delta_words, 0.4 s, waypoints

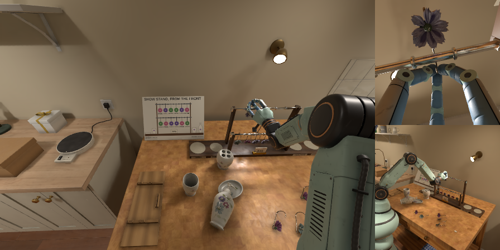R 355 366 666, -15 -13 98, -75 -63 -20, 0, tips 0 -8 146, 7 4 146, -7 3 146. Base. Camera 684, 0 61 79, 100 0 0

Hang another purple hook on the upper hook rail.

R right 1 down 18 near 24 tipaway 0t500502499i496498498m503499499 B499500500
